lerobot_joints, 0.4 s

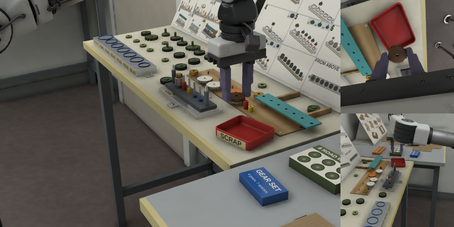R joints -34 99 89 96 80 90 12, 750 -130 92, -1 0 -100, -96 -28 1, 39. Torso joints 568. Camera 479 -1052 508, 13 89 -43, 98 -17 -6
{"j1.pos": -34.5, "j2.pos": 99.4, "j3.pos": 88.8, "j4.pos": 96.4, "j5.pos": 80.0, "j6.pos": 90.3, "j7.pos": 11.7, "grip.pos": 35, "t1.pos": 568.2}

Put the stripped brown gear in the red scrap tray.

{"j1.pos": -29.3, "j2.pos": 96.9, "j3.pos": 92.1, "j4.pos": 92.7, "j5.pos": 82.9, "j6.pos": 87.5, "j7.pos": 10.6, "grip.pos": 30, "t1.pos": 568.3}
